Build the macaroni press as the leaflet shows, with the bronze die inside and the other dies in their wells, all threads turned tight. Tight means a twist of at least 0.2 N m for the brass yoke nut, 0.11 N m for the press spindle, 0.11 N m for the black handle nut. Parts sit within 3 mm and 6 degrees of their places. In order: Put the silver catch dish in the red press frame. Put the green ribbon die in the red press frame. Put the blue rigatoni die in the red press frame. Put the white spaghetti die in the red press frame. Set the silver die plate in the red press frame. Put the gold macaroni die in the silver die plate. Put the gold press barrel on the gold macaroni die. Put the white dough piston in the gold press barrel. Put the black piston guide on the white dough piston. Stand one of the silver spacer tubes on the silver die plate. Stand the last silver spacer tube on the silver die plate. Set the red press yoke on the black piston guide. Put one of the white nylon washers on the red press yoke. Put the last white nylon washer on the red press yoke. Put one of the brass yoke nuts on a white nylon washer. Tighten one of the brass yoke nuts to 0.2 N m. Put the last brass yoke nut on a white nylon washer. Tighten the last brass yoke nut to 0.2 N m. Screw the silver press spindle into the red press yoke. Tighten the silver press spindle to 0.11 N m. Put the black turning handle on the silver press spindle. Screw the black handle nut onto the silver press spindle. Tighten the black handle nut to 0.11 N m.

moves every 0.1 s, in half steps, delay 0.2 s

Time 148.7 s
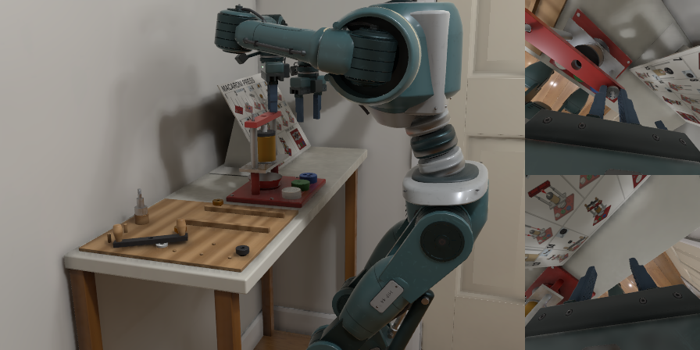C515 R533574696500600501575499566059e606514713 L505558645498600500487500599021e487503572

L500502500500500500514
hold
hold
hold
hold
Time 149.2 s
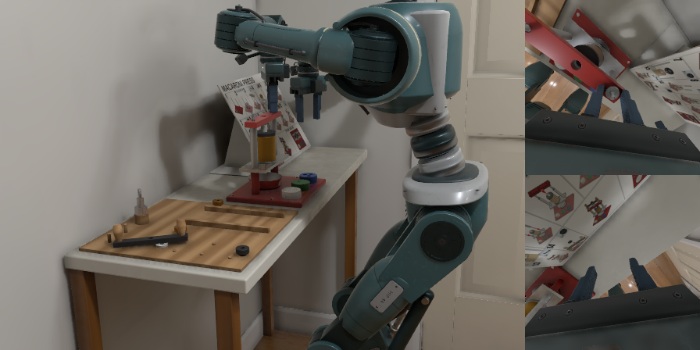C515 R533574696500600501575499566059e606514713 L505558645498600500487500599035e487503572

hold
L500486500
L500474500
L499466496
L494464489
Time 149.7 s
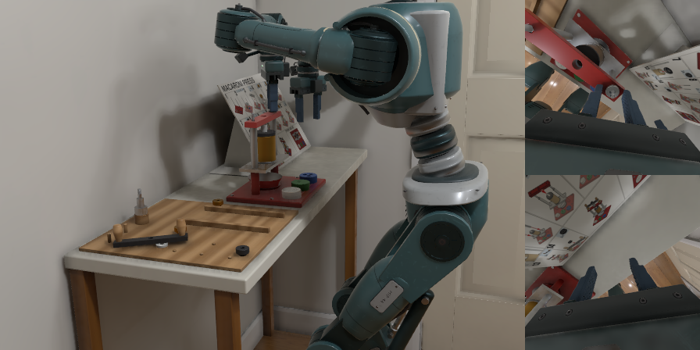C515 R533574696500600501575499566059e606514713 L505556645498600500487500599035e488502572

L478468470
L463478447500500500504
L450488429e466488425
L443496415500502500500
